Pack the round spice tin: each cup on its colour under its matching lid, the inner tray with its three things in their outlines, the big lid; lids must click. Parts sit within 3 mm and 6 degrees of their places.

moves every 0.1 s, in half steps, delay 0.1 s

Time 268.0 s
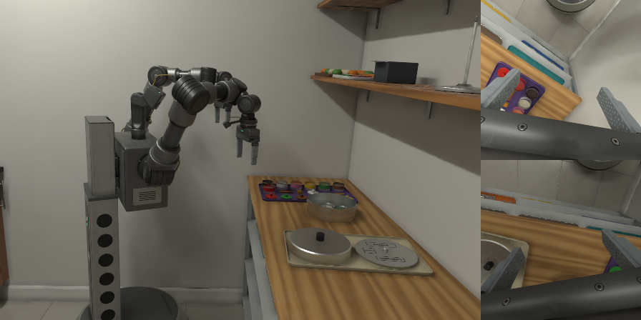C514 R511593614500600500456500590110e461528574 L483575717500600500456500590110e407521724

hold
B500500498
B501500493
B502500486
B503500478
R500500498 B504500472
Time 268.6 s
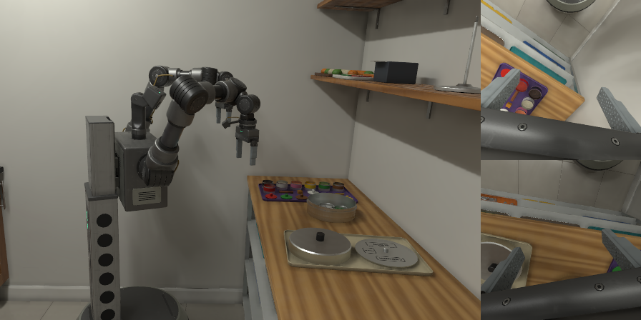C514 R510593610500600500459500591110e459528571 L486575714500600500460500592110e410521724

L500500498 B505500466
B506500459
B507500453
R500500498 L500500498 B508500447
B508500442
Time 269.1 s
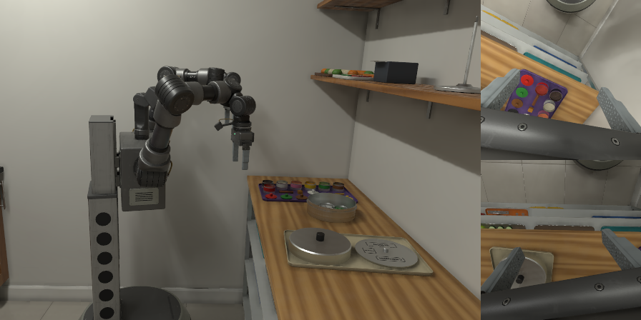C514 R503593591500600500474500597110e446528561 L496575697500600500475500597110e423521720

B509499437
B509499433
R498500500 B510499430
R498500500 B511499425
B512499422
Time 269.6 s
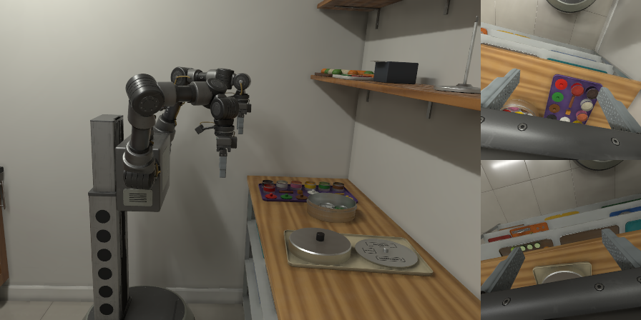C514 R488593567500600500497500600110e428528552 L505575672500600500498500600110e437521712

L500500498 B512499419
B511499419
B511499418
B512499415
B513499414
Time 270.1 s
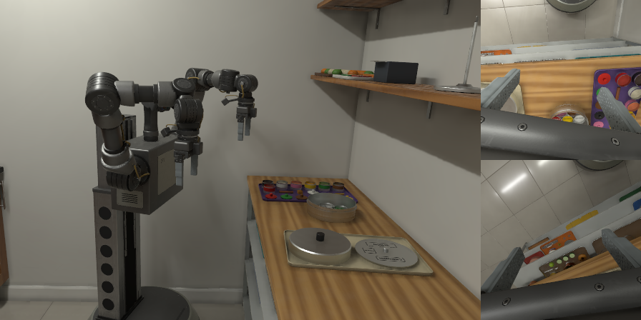C514 R456593539500600500531500595110e393528545 L508575632500600500531500595110e459521690

B512499415
B512499418
B512499418
B511499421
B511499423
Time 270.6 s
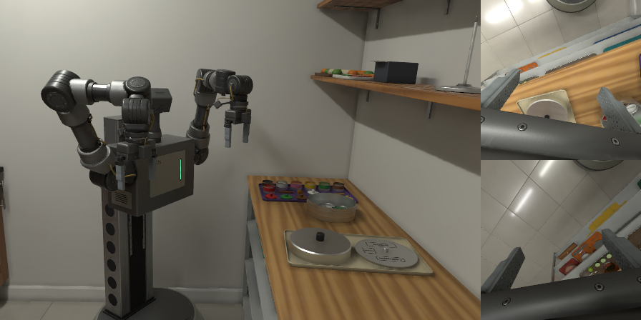C514 R425593525500600500556500583110e368528548 L500575600500600500557500582110e468521672

B511499427
B510499431
B509499435
B508499439
L500498502 B508499445
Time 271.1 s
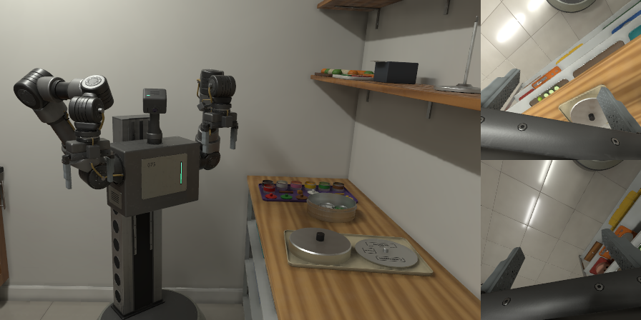C514 R392593521500600500576500565110e343528558 L485575573500600500576500565110e473521650

B507499450
R502500500 B506499457
B505499463
L502500502 B505499468
B504499475
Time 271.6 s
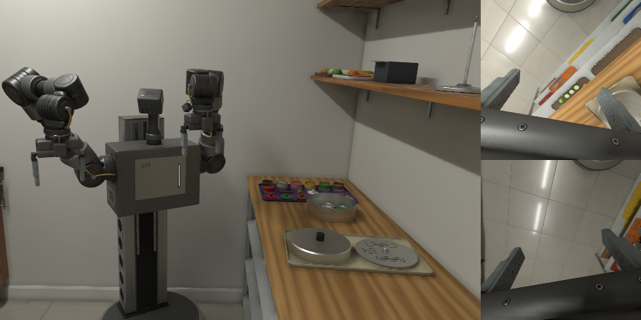C514 R370593523500600500586500550110e326528570 L471575558500600500587500550110e473521634

R502500500 B502499483
R504500500 L504500502 B501499490
hold
hold
hold
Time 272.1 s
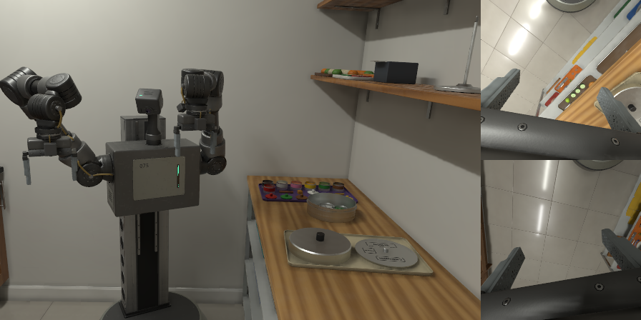C514 R366593523500600500588500547110e324528572 L468575555500600500588500547110e473521631

hold
B500500500
R500498500 L500498500
R500492500e500492500 L500492500e500492500
R500482500e500482500 L500482500e500482500
R500472502e498472500 L500472502e500472500
